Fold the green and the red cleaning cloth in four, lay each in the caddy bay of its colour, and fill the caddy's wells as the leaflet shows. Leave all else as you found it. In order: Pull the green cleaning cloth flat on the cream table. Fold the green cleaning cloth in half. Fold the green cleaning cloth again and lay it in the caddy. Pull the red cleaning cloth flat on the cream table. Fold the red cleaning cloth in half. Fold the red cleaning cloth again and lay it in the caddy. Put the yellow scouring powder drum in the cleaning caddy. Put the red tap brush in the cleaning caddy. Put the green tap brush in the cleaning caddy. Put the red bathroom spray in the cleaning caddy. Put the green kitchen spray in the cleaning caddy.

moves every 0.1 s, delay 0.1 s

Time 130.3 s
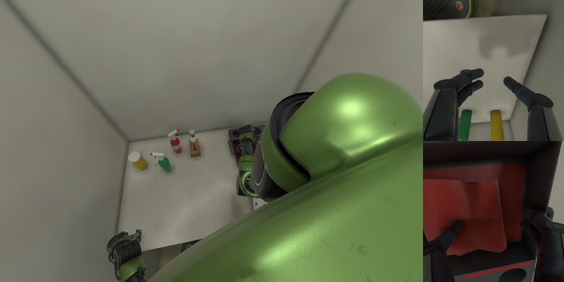C557 R560736380487599498402487483099t500438645i512554647m488554647e538655296 L401723255490595530401490496034t500526646i512475646m488475647e474647173 E462557

R500449499t500504501
R495446497500498500500t500505501
R476455493502493501500t500504500
R456466488503487501500
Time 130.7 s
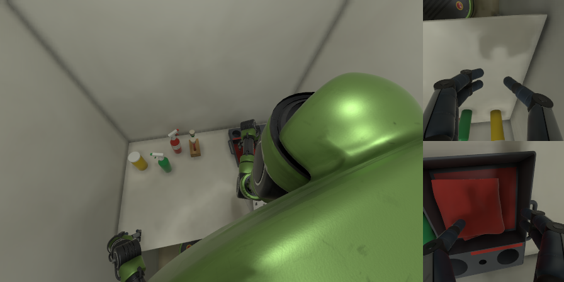C557 R561723380487599498402487483095t500442646i512554647m488554647e538656293 L400723255490595530401490496034t500526646i512475646m488475647e474647173 E462557

R437477484505482501500
R428482482506479501500
R425484481506477502500
R424485480506477503500
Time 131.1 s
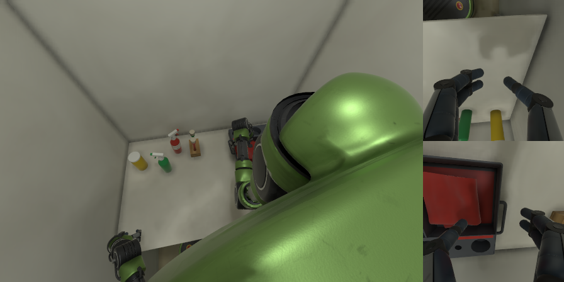C557 R540712376487599501408488462093t500445645i512554647m488554647e535657281 L400723255490595530401490496034t500526646i512475646m488475647e474647173 E462557

R424486480506477503500
R424486480506478504500
R424486480505478504500
R424487479505478504500
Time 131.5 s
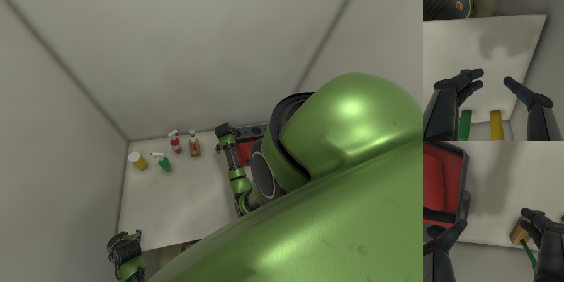C557 R515708370484599504421490439093t500445645i512554647m488554647e536658274 L401723255490595530401490496034t500526646i512475646m488475647e474647174 E462557

R424487479505478504500
R424488478505478505500
R424488478504479506500
R424488479504479506500
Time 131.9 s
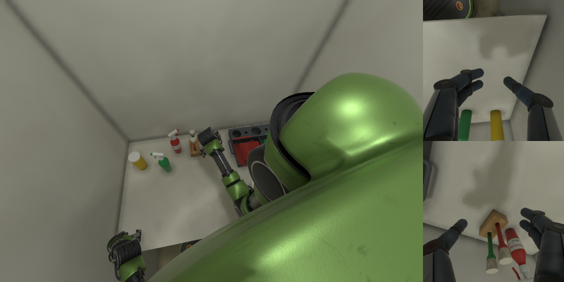C557 R493704364480598505437491423093t500445645i512554647m488554647e536657273 L401723255490595530401490496034t500526646i512475646m488475647e475647174 E462557

R424488480504480506500
R423489481504480506500
R423490483504480506500
R422490485504479506500
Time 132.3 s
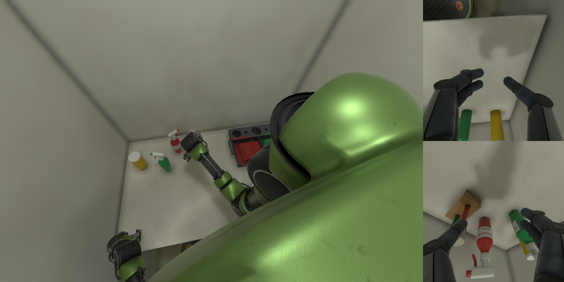C557 R465700357473596504459492409093t500445645i512554647m488554647e532657278 L401723255490595530401490496034t500526646i512475646m488475647e475647174 E462557

R422490488504479507500
R421491490503480507500
R421492494503481507500
R421493496503481507500
